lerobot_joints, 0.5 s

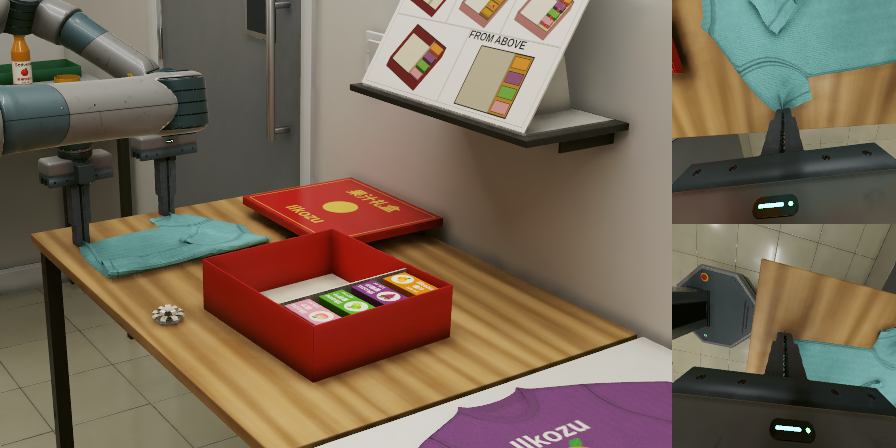R joints 88 -3 -102 102 -94 79 11, 444 143 14, 0 0 -100, 100 8 0, 3. L joints 103 31 -125 89 -77 62 -34, 661 223 14, 0 -1 -100, -100 -7 1, 3. Torso joints 705. Base. Camera -193 -1679 714, 53 78 -33, 83 -55 2
{"right_j1.pos": 88.4, "right_j2.pos": -3.1, "right_j3.pos": -101.8, "right_j4.pos": 101.8, "right_j5.pos": -94.4, "right_j6.pos": 79.2, "right_j7.pos": 10.8, "right_grip.pos": 2, "left_j1.pos": 102.7, "left_j2.pos": 31.3, "left_j3.pos": -125.1, "left_j4.pos": 89.3, "left_j5.pos": -77.1, "left_j6.pos": 62.1, "left_j7.pos": -34.4, "left_grip.pos": 3, "t1.pos": 705.4, "forward.pos": 0.0, "left.pos": 0.0, "turn_left.pos": 0.0}

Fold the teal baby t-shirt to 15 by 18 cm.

{"right_j1.pos": 88.0, "right_j2.pos": 0.9, "right_j3.pos": -99.9, "right_j4.pos": 105.9, "right_j5.pos": -96.2, "right_j6.pos": 75.9, "right_j7.pos": 11.2, "right_grip.pos": 3, "left_j1.pos": 106.1, "left_j2.pos": 28.4, "left_j3.pos": -125.7, "left_j4.pos": 89.8, "left_j5.pos": -77.3, "left_j6.pos": 66.9, "left_j7.pos": -31.2, "left_grip.pos": 3, "t1.pos": 705.3, "forward.pos": 0.1, "left.pos": 0.0, "turn_left.pos": 0.0}
